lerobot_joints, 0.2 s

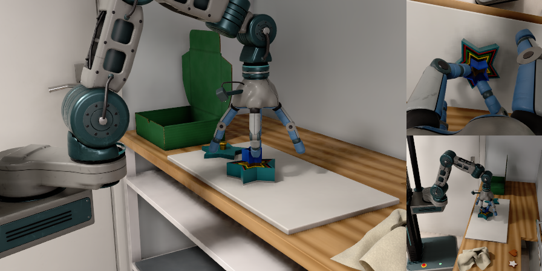R joints 61 -40 12 107 1 61 -57, 477 -272 83, 0 -1 -100, 80 59 0, 22, tips 0 -21 157, 98 0 156, 0 20 157, -98 0 156. Torso joints 541. Base. Camera -392 -979 410, 68 69 -26, 70 -71 -3
{"j1.pos": 60.6, "j2.pos": -40.3, "j3.pos": 12.1, "j4.pos": 106.7, "j5.pos": 0.8, "j6.pos": 61.0, "j7.pos": -57.5, "grip.pos": 14, "thumb_x.pos": 0.0, "thumb_y.pos": -21.1, "thumb_z.pos": 156.9, "index_x.pos": 97.7, "index_y.pos": 0.0, "index_z.pos": 155.8, "middle_x.pos": 0.0, "middle_y.pos": 19.9, "middle_z.pos": 157.2, "ring_x.pos": -98.3, "ring_y.pos": 0.0, "ring_z.pos": 155.8, "t1.pos": 540.8, "forward.pos": 0.0, "left.pos": 0.0, "turn_left.pos": 0.0}

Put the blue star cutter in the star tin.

{"j1.pos": 60.7, "j2.pos": -40.4, "j3.pos": 12.8, "j4.pos": 107.4, "j5.pos": 0.8, "j6.pos": 59.6, "j7.pos": -57.9, "grip.pos": 5, "thumb_x.pos": 0.0, "thumb_y.pos": -14.1, "thumb_z.pos": 153.8, "index_x.pos": 97.4, "index_y.pos": 0.0, "index_z.pos": 155.9, "middle_x.pos": 0.0, "middle_y.pos": 8.0, "middle_z.pos": 151.4, "ring_x.pos": -98.1, "ring_y.pos": 0.0, "ring_z.pos": 156.0, "t1.pos": 540.8, "forward.pos": 0.0, "left.pos": 0.0, "turn_left.pos": 0.0}
